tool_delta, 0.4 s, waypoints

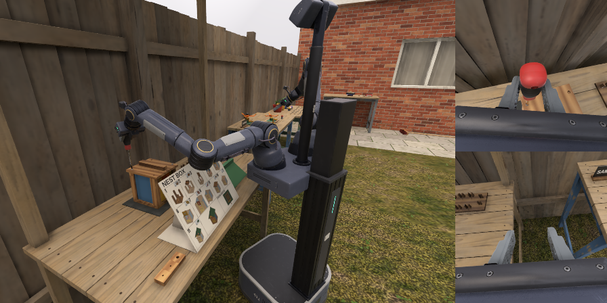R 382 272 1695, -69 64 35, 45 0 89, 50. L -468 290 951, -54 65 53, 69 -2 72, 32. Base. Camera 641, 0 35 94, 100 0 0

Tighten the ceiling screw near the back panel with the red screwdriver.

R499501499500500500500 L506501494516501487468 B500500500
